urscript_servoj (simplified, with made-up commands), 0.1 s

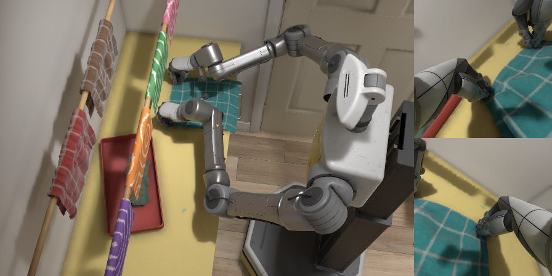R joints 26 49 -41 100 22 -55 51, 685 -326 779, 12 3 -99, 99 2 12, 0, tips 17 44 136, 26 54 136, 7 58 137, -11 52 132. L joints 47 2 -62 76 2 -73 69, 663 -143 778, 12 -4 -99, -98 14 -13, 0, tips 17 -44 135, 28 -53 135, 7 -57 136, -11 -51 131. Torso joints 700. Base. Camera 263 755 2441, 13 -46 -88, -96 -27 0
right: servoj([0.4513, 0.8605, -0.7070, 1.7440, 0.3878, -0.9532, 0.8880])
right: rq_move(255)
right: set_thumb([0.017, 0.044, 0.136])
right: set_index([0.026, 0.054, 0.136])
right: set_middle([0.007, 0.058, 0.137])
right: set_ring([-0.011, 0.052, 0.132])
left: servoj([0.8237, 0.0398, -1.0889, 1.3337, 0.0376, -1.2791, 1.2085])
left: rq_move(255)
left: set_thumb([0.017, -0.044, 0.135])
left: set_index([0.028, -0.053, 0.135])
left: set_middle([0.007, -0.057, 0.136])
left: set_ring([-0.011, -0.051, 0.131])
set_torso([0.700])
set_base([0.000, 0.000, 0.0000])

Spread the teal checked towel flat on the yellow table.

right: servoj([0.4499, 0.8573, -0.7090, 1.7358, 0.3865, -0.9483, 0.8870])
right: rq_move(254)
right: set_thumb([0.021, 0.073, 0.123])
right: set_index([0.021, 0.038, 0.129])
right: set_middle([0.006, 0.045, 0.131])
left: servoj([0.8222, 0.0385, -1.0901, 1.3259, 0.0391, -1.2738, 1.2097])
left: set_thumb([0.021, -0.076, 0.120])
left: set_index([0.020, -0.037, 0.128])
left: set_middle([0.006, -0.047, 0.131])
set_base([0.000, 0.000, 0.0001])
